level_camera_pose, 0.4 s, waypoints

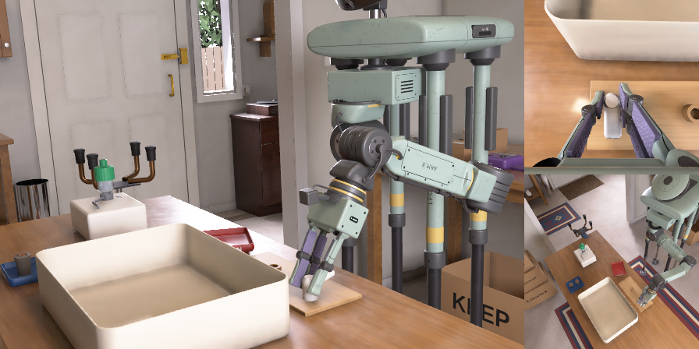R 61 387 964, -43 86 -28, -54 0 84, 24. Base. Camera 426, -1 20 98, 100 5 0
R515597491457586472446500584024 B500500500

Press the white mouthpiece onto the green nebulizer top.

R511584496457586472447500585015
